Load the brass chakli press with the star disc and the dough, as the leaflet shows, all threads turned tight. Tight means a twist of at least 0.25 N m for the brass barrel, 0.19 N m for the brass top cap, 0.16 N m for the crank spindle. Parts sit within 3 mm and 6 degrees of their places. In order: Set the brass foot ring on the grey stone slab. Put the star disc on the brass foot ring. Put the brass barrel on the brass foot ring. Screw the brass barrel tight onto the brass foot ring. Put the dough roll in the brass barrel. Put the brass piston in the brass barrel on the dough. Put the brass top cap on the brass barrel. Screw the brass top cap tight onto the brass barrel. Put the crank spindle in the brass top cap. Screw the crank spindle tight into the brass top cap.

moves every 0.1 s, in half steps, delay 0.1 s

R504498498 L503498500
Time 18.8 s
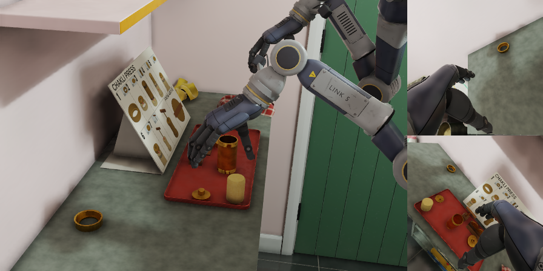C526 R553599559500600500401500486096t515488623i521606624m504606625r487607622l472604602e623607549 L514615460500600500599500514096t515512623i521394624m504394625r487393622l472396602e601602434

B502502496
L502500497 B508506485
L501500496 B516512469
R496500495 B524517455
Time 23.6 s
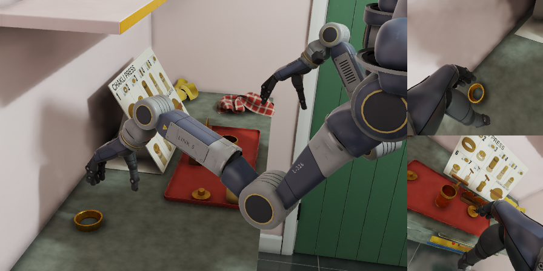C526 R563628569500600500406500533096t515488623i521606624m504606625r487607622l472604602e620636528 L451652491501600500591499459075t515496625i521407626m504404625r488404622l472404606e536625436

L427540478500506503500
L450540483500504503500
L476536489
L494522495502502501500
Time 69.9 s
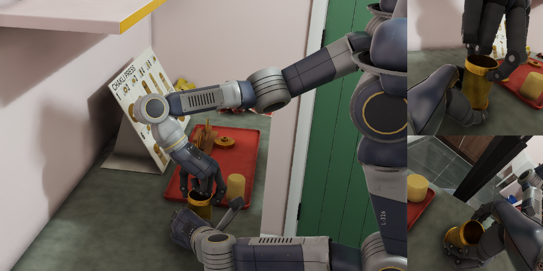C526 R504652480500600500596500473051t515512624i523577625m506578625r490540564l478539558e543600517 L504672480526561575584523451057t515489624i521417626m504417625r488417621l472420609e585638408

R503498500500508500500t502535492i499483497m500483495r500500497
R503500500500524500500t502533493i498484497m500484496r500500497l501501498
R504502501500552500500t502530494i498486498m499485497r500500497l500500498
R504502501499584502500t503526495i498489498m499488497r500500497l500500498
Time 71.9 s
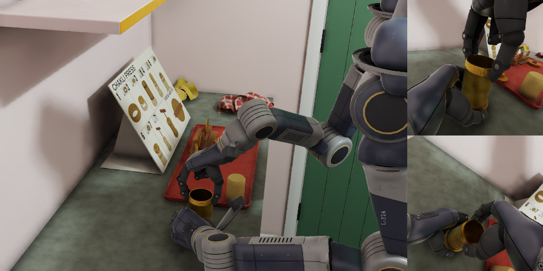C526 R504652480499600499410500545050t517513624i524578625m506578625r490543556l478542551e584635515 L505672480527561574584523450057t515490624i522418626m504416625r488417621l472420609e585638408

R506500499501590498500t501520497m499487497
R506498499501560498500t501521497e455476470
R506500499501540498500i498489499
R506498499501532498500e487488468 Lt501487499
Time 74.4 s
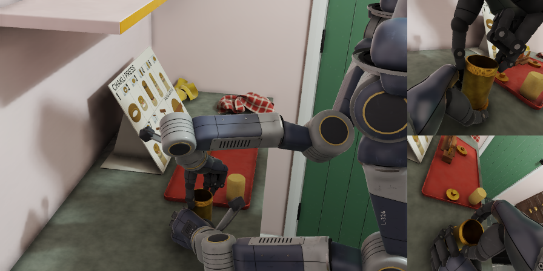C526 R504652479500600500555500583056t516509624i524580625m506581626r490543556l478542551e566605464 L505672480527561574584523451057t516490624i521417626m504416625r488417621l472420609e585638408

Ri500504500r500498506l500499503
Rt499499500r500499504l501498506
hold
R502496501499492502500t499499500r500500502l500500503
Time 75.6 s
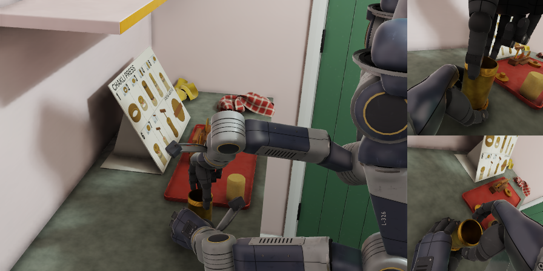C526 R504650479500600500464500593065t515507625i524587626m506587626r490540566l478539559e589621465 L505672480526561574584523451057t516489624i521417626m504416625r488417621l472420609e585638408

R502500501500394500500t500501500
R503498502500396500500
R503498502500396500500 Lt498487499
R502500501500396500500
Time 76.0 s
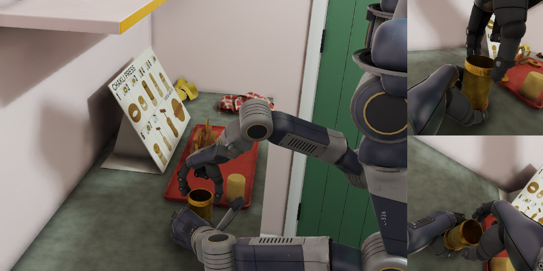C526 R504650479500600500408501539065t515507625i524587626m506587626r490540566l478539559e599632479 L505672480526561574584523451057t516489624i521417626m504416625r488417621l472420609e585638408

R502500501500396500500
R502500501500396500500e463496513
R502502501498396499500
R502502501498394499500
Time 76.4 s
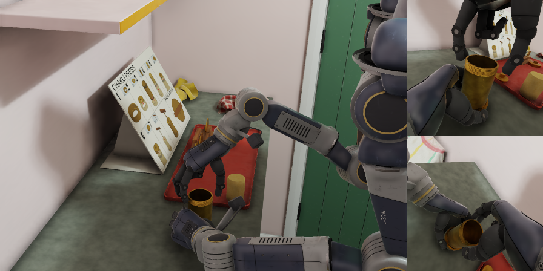C526 R504650480500600501407500463064t515507625i524587626m506587626r490540566l478539559e595634487 L505672480526561574584523451057t515489624i521417626m504416625r488417621l472420609e585638408

R502500501500394500500e415472497
R500498500499394502500
R501498498498394499500
R502498501498410499500
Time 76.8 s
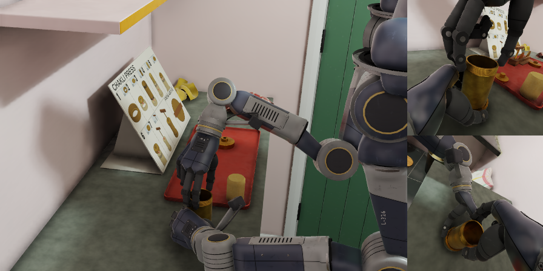C526 R504651479500600500471500404064t515507625i524587626m506587626r490540566l478539559e573626488 L505672480526561574584523451057t515489624i521417626m504416625r488417621l472420609e585638408

R503496502500438500500
R503498502500458500500
R502498501499464502500
R500498500499464502500e476494547
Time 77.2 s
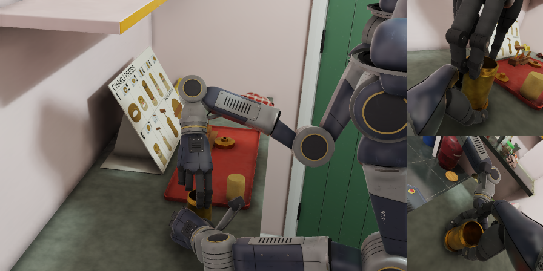C526 R504650480500600500513500401064t515507625i524587626m506587626r490540566l478539559e566623491 L504672480526561574584523451057t515489624i521417626m504416625r488417621l472420609e585638407

R501498498500464500500e475500574
R504502501501460498500e471492580
R503500500500452500500e464478576
R503500500499448502500e460466565
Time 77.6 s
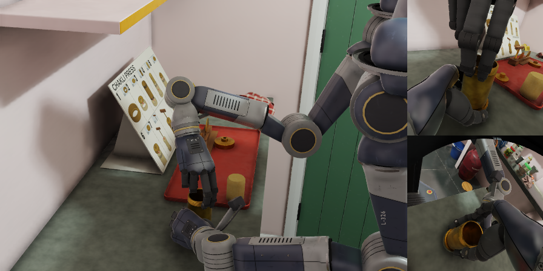C526 R504650479500600500541500409064t515507625i524587626m506587626r490540566l478539559e561621504 L505672480526561574584523451057t515489624i521417626m504416625r488417621l472420609e585638408

R503502500500446500500e456458552
R503500500500436500500e448442544
R503500500500426500500e444426533
R502500501500428500500e449424515
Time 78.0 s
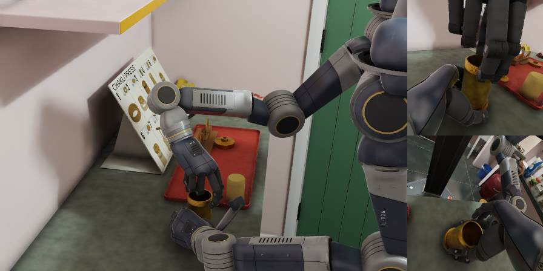C526 R504650479500600500576500435064t515507625i524587626m506587626r490540566l478539559e551612516 L505672480526561574584523451057t515489624i521417626m504416625r488417621l472420609e585638407

R502506501500444500500e464444498
R503508500498464499500
R504504501500484500500 Lt497486498i500506499r500502501
R504500501500496500500
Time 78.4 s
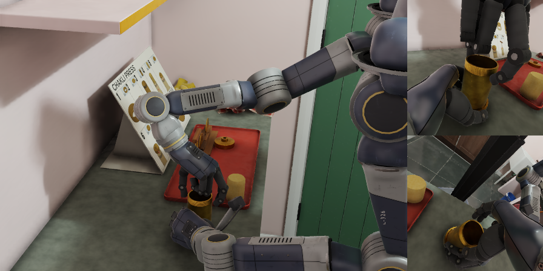C526 R504652479500600500596500471064t515507625i524587626m506587626r490540566l478539559e544600517 L504672480526561575584523451057t515489624i521417626m504416625r488417621l472420609e585638407

hold
R503498500500500500500t500506500i500494500m500493500 Lt498488499m500503501
R501498498t500502500i500499500m500499500 Lt498489499i500505500
Rt501512499i500495500m500494499r500500499l501500499 Lt498490499
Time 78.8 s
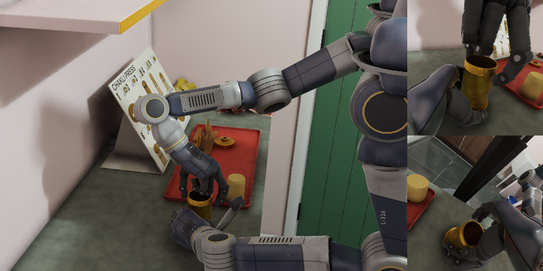C526 R504652480500600500596500473060t515509625i524584626m506583626r490540566l478539559e543600517 L505672480527561574584523451057t515489624i521417625m504416626r487416622l472420609e585638408

Rt501523497i499491499m500491498r500500497l501500497 Li500504500r500502500
Rt502534493i499485498m499485496
Rr500500497 Lt499490499
R504500501500506500500t503535491i499483497m500482496r500500497l500500498
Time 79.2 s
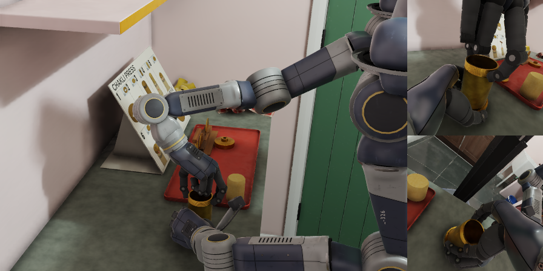C526 R503652479500600500596500473050t515514624i523579625m506580625r490540564l479539557e543600517 L505672480527561575584523451058t514489624i521417625m505415626r487416622l472420609e585638407

R504500501500520500500m500483496l500500498
R504502501500542500500t503532492i499485498m500484497r500500497l500501498e515520531
R507502500500574500500t503529493i498488498m500486497r500500497l500501498
R506502502500600500500t503525495i498490499m500489498l500501498 Lt500489499i500504500m499504499
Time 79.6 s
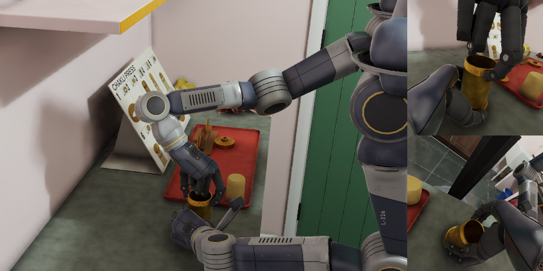C526 R503652479500600500591500458049t514514624i524578625m506579625r490540560l479540554e545602520 L505672480527561574584523451058t514489624i521417625m505415626r487416622l472420609e585638407

R504502501498608499500t504521496i499493499m500491498r500501497l500501498 L502502501500500500500
R504502501498610499500t505518498i499494500m500492499l500501498
R504502501500610500500t505516498i499495500m500493499 L503500500
R504502501500610500500r499501499 Lt500488500
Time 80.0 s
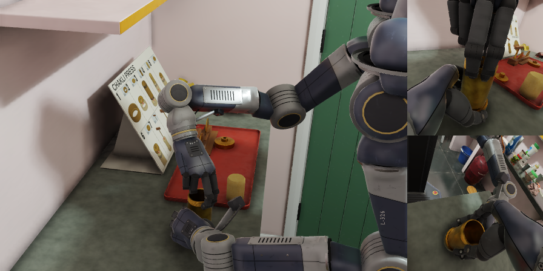C526 R504652479500600500537500407050t513514624i524578625m506579625r490541557l478541552e559617530 L505672480527561574584523450058t514489624i522418625m504416625r487416622l472420609e585638408

R503502500500610500500t506517498i499494499
R503502500500610500500t506519497i499492499m500490498r500502499
R504500501501610498500t506522497i499490499m500489498 Lt501488499i500505500
R504500501501610498500t505523496m500488497
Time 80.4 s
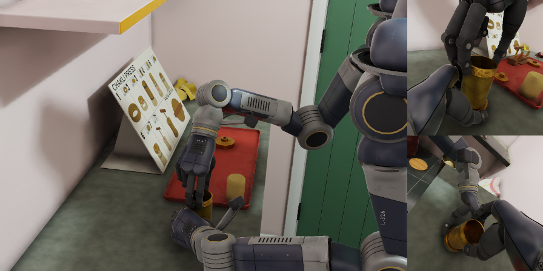C526 R504652479500600499458499409050t514514624i524579625m506580625r490542556l478542551e578631528 L505672480527561574584523450057t514489624i522417625m504416625r487416622l472420609e585638408

R503502500502610501500i498489498
R504500498502610501500t504522496
R506500499501610498500r499500500
R503500500501610498500
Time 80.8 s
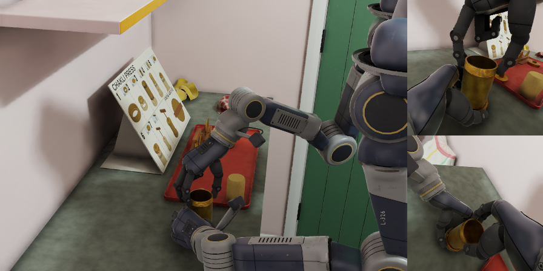C526 R504652480500600499402500478050t515515624i524579625m506580625r490543556l478541551e589636519 L505672480527561574584523450057t515489624i522418625m504416625r487417622l472420609e585638408

R503500500503610500500
R503500500502610501500e434476469
R503500500500610500500
R503498500501598498500t503523496i499488499
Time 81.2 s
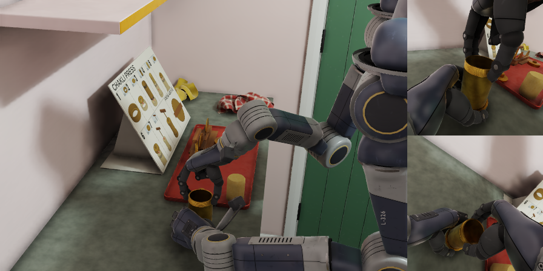C526 R504652479500600499417500556050t516515624i524580625m506580625r490543556l478541551e577632512 L505672480527561574584523450057t515489624i522418625m504416625r487417622l472420609e585638408

R503498500501570498500
R504498501500544500500
R503498502500534500500
R502498501500532500500e500494453
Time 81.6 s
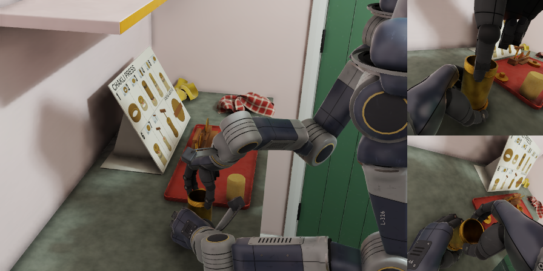C526 R504652479500600500450500587050t517515625i524580625m507580625r490543556l478541551e571629506 L505672480527561574584523450057t516489624i522418625m504416625r487417622l472420609e585638408

R502498501500532500500t501523496e521500428
R503498502500532500500e523496425
R503498502500538500500t501522496i498489499e515486422
R502498504500546500500e508474414
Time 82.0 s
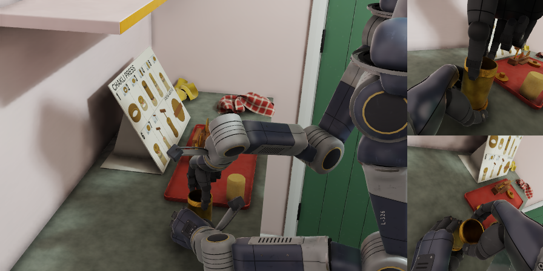C526 R504652479500600500472500596050t516514625i524579625m507579625r490543556l478541551e573628493 L505672480527561574584523450057t515489624i522418625m504416625r487417622l472420609e585638408

R502498504500552500500e501462414
R503498502500556500500t502522496i498491498m500490498e492452422
R502498504500566500500e478436425
R504500505500578500500t502521496e463416428
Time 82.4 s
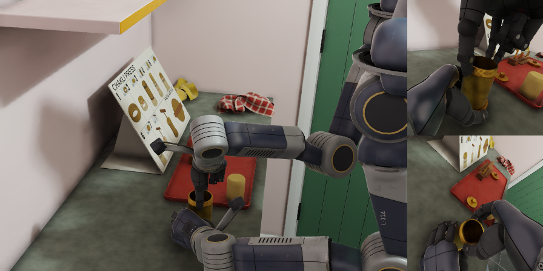C526 R504652479500600500510500600050t516514625i524579626m507579625r490543556l478541551e573620476 L505672480527561574584523450057t515489624i522418625m504416625r487417622l472420609e585638408

R503500502500576500500e458414446
R504498501500544500500t502523496
R505498504500514500500
R505498504t502524495i498490499m499489498
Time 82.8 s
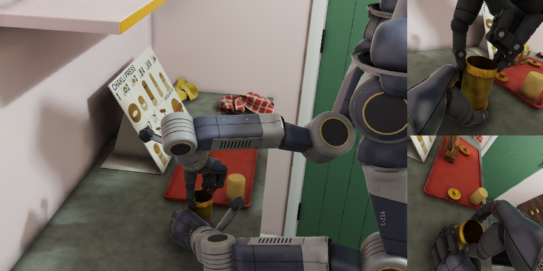C526 R504652479500600500554500584050t516514625i524579625m507579625r490543556l478541551e566605464 L504672480527561574584523450057t515489624i522418625m504416625r487417622l472420609e585638408

hold
Rt502516498i499494500m500493499
Rt500503500i500498500m501498500
Rt500498500i500501500m501501500
